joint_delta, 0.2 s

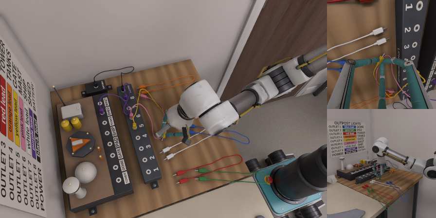R joints 23 15 -19 96 7 -104 57, 601 -289 20, 22 -18 -96, 74 -61 28, 6, tips 0 -13 199, 6 6 198, -5 6 198. Torso joints 422. Base. Camera 756 39 802, -20 -47 -86, -95 32 5

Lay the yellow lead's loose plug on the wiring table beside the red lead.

R517469494465455497571494t500506498i498496499m502495499 B500500500
